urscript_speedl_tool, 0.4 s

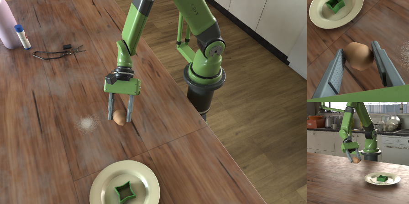R -110 634 464, -10 66 -75, -99 1 13, 49. Camera 1598, 0 76 65, 100 0 0

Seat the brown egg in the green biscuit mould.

speedl(in_tool([0.146, -0.060, 0.186, 0.37, 0.03, -0.32]), a=5)
rq_move(148)
